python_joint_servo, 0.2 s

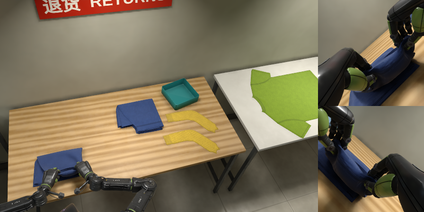R joints 58 43 -66 128 15 -67 62, 503 -66 86, 47 19 -86, 81 30 51, 0, tips 19 44 123, 22 58 126, 4 53 124, -13 50 122, -27 51 109. L joints 83 45 -94 127 15 -61 83, 501 51 88, 46 -21 -86, -80 33 -51, 0, tips 17 -46 122, 17 -60 127, 3 -55 125, -12 -50 121, -27 -52 109. Torso joints 298. Base. Camera -367 -156 1673, 59 -26 -77, -32 -94 8
right.servo_j([1.018, 0.756, -1.155, 2.235, 0.266, -1.161, 1.090])
right.gripper.move(0.000)
right.move_thumb(0.019, 0.044, 0.123)
right.move_index(0.022, 0.058, 0.126)
right.move_middle(0.004, 0.053, 0.124)
right.move_ring(-0.013, 0.050, 0.122)
right.move_little(-0.027, 0.051, 0.109)
left.servo_j([1.457, 0.778, -1.642, 2.222, 0.256, -1.061, 1.441])
left.gripper.move(0.000)
left.move_thumb(0.017, -0.046, 0.122)
left.move_index(0.017, -0.060, 0.127)
left.move_middle(0.003, -0.055, 0.125)
left.move_ring(-0.012, -0.050, 0.121)
left.move_little(-0.027, -0.052, 0.109)
torso.move(0.298)
base.move(0.000, 0.000, 0.000)

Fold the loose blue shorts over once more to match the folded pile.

right.servo_j([0.959, 0.773, -1.179, 2.270, 0.144, -1.142, 1.130])
right.move_thumb(0.017, 0.054, 0.119)
right.move_index(0.021, 0.046, 0.122)
right.move_middle(0.004, 0.052, 0.123)
right.move_ring(-0.012, 0.050, 0.122)
left.servo_j([1.392, 0.785, -1.657, 2.257, 0.117, -1.087, 1.484])
left.move_thumb(0.020, -0.071, 0.109)
left.move_index(0.019, -0.037, 0.118)
left.move_middle(0.004, -0.048, 0.121)
left.move_little(-0.027, -0.053, 0.109)
